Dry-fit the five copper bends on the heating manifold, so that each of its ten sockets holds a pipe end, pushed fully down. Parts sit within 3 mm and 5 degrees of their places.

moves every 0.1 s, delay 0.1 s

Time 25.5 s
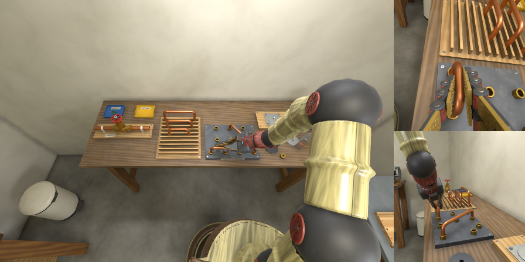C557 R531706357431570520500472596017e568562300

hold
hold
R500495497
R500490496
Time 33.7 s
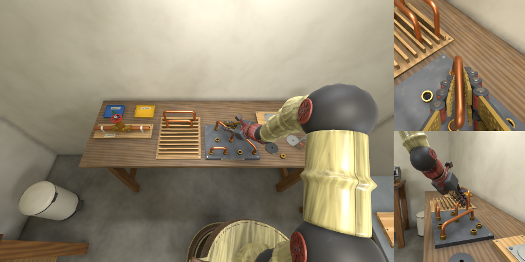C557 R540699386457567561570482570013e562560295

R501505499
hold
hold
R500500499500500499511
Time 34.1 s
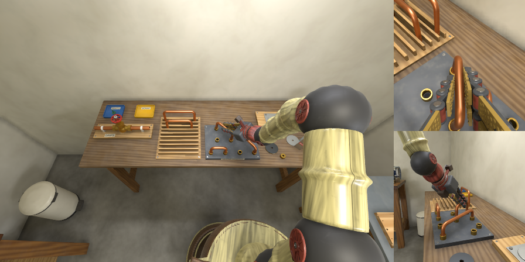C557 R540702386457567561570482570013e562562296

hold
hold
R501500499500501500500
hold
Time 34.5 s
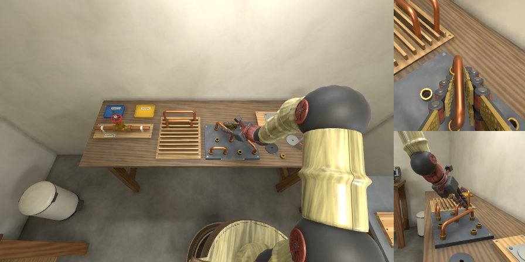C557 R540702386457567561570482570020e562562296

hold
R500496498
R500493498
R499487498
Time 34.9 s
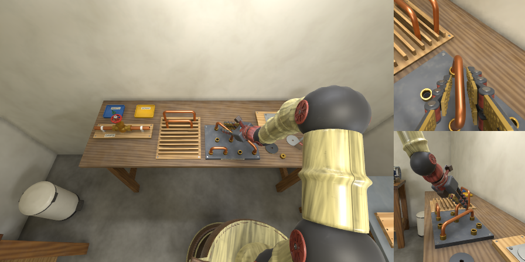C557 R540701386457567561570482569025e561562295

R499475498501499500500
R497466498501497499507
R485465498501493497500
R471469501502489495500
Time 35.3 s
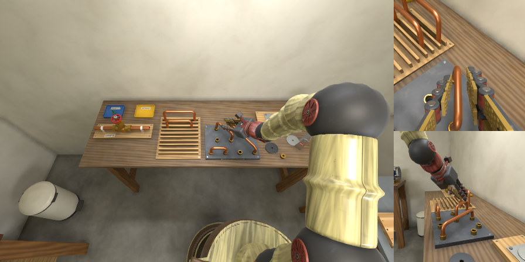C557 R538691386456567561568480571025e560556291

R461478503503486494500
R458485504504485494500
R457490503505484494500
R457490503505484495500
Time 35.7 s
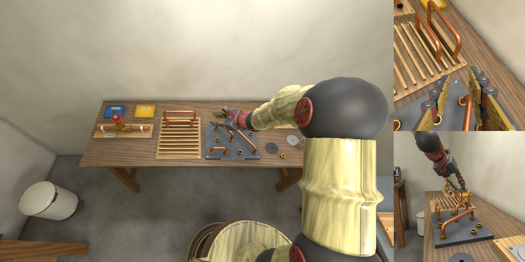C557 R521683387451568554550471582032e554551288

R457491502505484495500
R457492503506484495500
R457493503507484495500
R457495503507484496500
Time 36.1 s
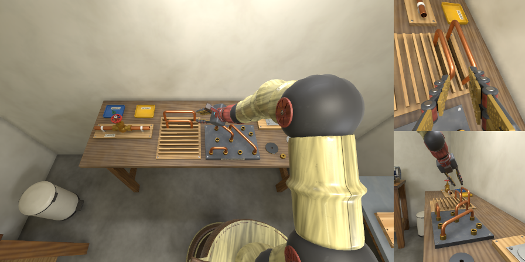C557 R500680389444569547523459588032e545551290

R456499503506485497500
R458504503506486497500
R470515501505489498500
R484524500503493499500
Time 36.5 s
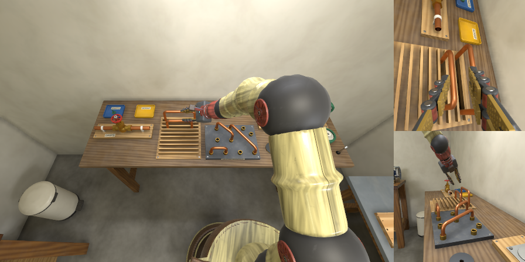C557 R483683391439568540503451587032e539556295

R496522499502497500500
R501513500
R502504499
Re497501513
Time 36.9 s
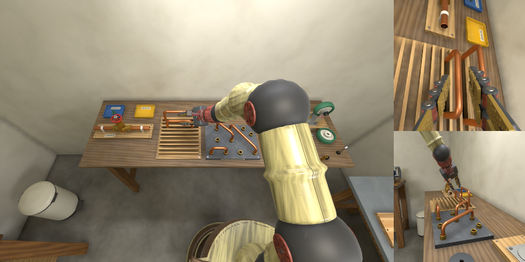C558 R481690391438568540500450586032e537561298

R501499498
hold
R500499499
R498501500
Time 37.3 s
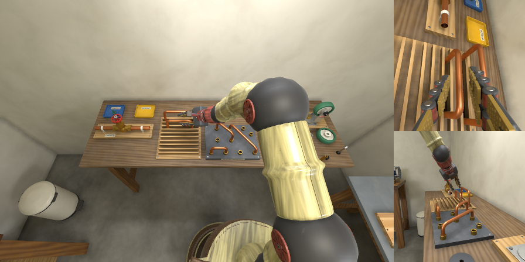C557 R481690391438568540500450586032e537561299

R495504502
R493511506
R493517509500499500500
R497517509
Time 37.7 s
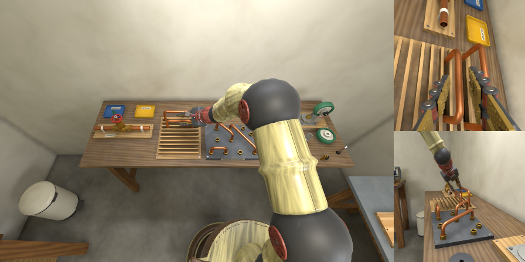C557 R478696394438568539500450587032e535566304

R500513508
R502509505
R501506503
hold
